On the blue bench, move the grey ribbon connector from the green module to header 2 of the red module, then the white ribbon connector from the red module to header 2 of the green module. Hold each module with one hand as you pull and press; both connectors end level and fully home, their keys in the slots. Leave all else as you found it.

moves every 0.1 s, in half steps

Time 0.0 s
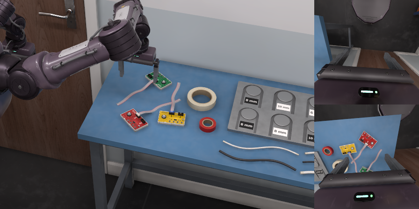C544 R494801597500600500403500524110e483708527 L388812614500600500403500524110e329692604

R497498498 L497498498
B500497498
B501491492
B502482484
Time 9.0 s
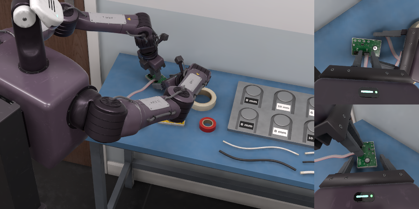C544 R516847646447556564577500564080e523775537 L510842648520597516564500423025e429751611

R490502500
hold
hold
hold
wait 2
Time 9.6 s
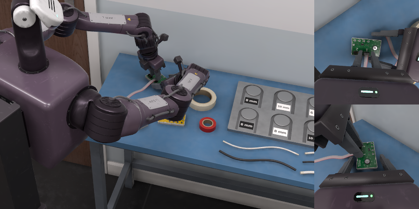C544 R516848647447556564577500564080e522775538 L510842648520597516564500423025e429751611

R495496494
hold
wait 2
R496498495500500500460
hold
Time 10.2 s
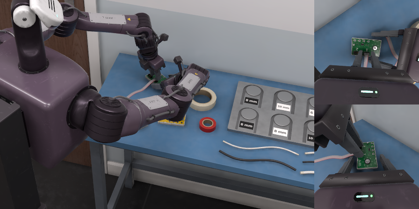C544 R515848647447556564577500564080e522775538 L510842648520597516564500423025e429751611

hold
hold
hold
hold
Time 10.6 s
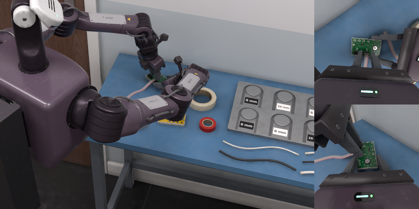C544 R516848647447556564577500564059e522775538 L510842648520597516564500423025e429751611

R495496494
hold
R496498495 L497500498
R496502495 L497502498
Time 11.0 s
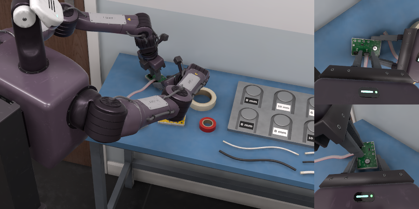C544 R515848647447556564577500564059e522775538 L510842648520597516564500423025e430751610

R496506495 L494504498
R495512494 L496506499
R495518494 L496508499
R495522494 L498506499
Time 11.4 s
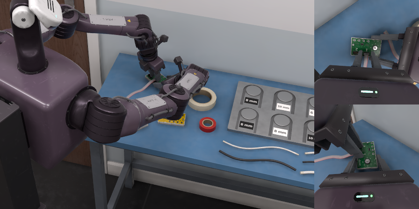C544 R515848647447555564577500564059e520775539 L510844647520597516564500423025e430752610

R496524495 L497504500
hold
hold
hold
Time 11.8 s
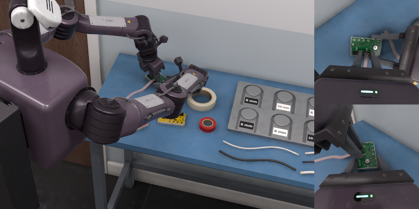C544 R515848647446554564577500564059e519775541 L510844647520597517564500423025e431753609

hold
hold
L499500502
L502502504
R495524494
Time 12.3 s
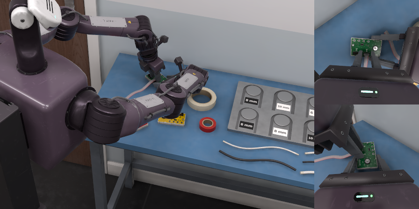C544 R515848647446554564577500564059e519775541 L510844648520597516564500423025e431753609

hold
hold
L496500502500500500475
hold
hold
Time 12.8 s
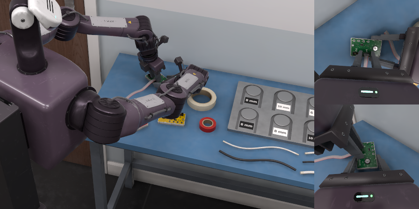C544 R515848647446554564577500564059e519775541 L510844648520597517564500423025e431753609

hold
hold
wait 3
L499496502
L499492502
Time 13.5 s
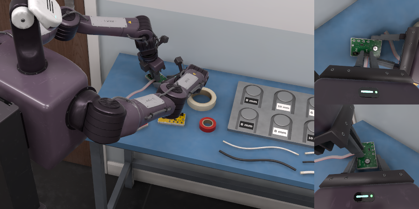C544 R515848647446554564577500564059e519775541 L510844648520597516564500423016e432753609

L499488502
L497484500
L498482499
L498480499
